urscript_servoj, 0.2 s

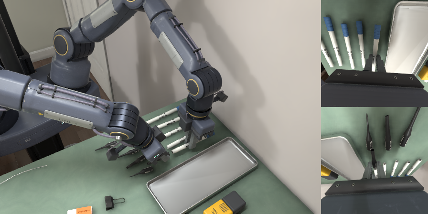R joints -25 66 15 62 -13 45 -42, 552 198 35, 9 46 -88, -98 18 -1, 14. L joints 16 44 12 71 -25 67 -97, 568 292 32, -2 -10 -99, 98 -18 0, 11. Torso joints 501. Camera 947 -128 728, -56 45 -70, 64 77 -1
servoj([-0.4424, 1.1469, 0.2538, 1.0807, -0.2302, 0.7887, -0.7292]) # right
rq_move(223) # right
servoj([0.2724, 0.7632, 0.2159, 1.2430, -0.4322, 1.1732, -1.6861]) # left
rq_move(230) # left
set_torso([0.501])

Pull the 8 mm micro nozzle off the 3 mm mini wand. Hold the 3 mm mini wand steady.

servoj([-0.4338, 1.1355, 0.2552, 1.1001, -0.2300, 0.7829, -0.7331]) # right
rq_move(255) # right
rq_move(255) # left
